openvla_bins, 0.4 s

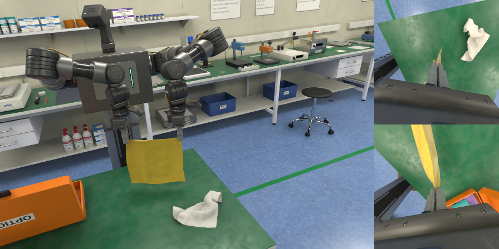R -261 67 1124, 6 90 43, -1 43 -90, 2. L -29 55 1116, 6 90 43, -1 43 -90, 2. Base. Camera 777, -6 -90 -43

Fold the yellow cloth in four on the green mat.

131 126 131 130 131 128 7 132 127 129 128 131 128 1 128 128 128
